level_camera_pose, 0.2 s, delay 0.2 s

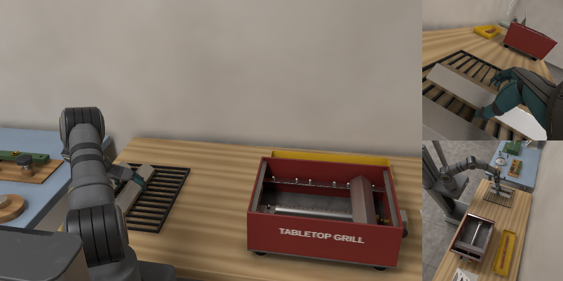R -282 761 1157, 10 90 41, 97 1 -24, 67, tips 13 -1 104, 20 79 105, 5 80 105. Base. Camera 1621, -2 47 88, 100 4 0
R430690539510590541597501476067t500500500i500500500m500500500 B500500500

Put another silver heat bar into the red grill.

R429694539510590542597501476053t500507500i500492500m500493500
